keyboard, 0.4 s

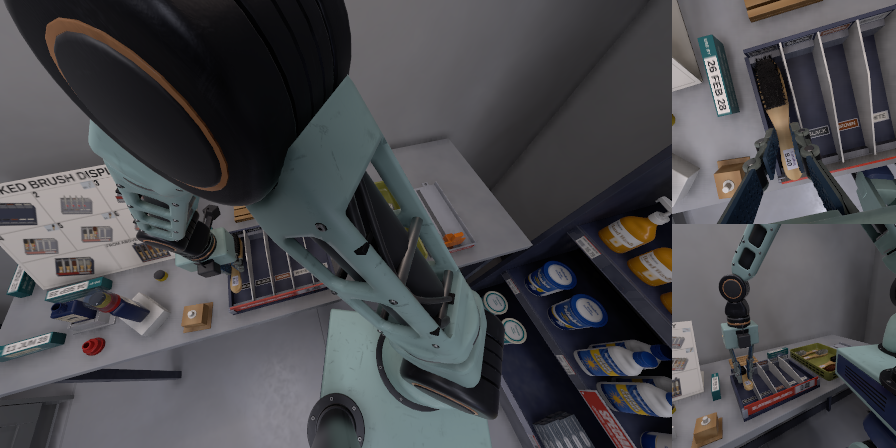R -271 600 241, -4 99 15, 96 0 27, 21. Base. Camera 696, 0 85 53, 100 0 0

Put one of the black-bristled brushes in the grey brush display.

> a1 f29 s1 k1 x7
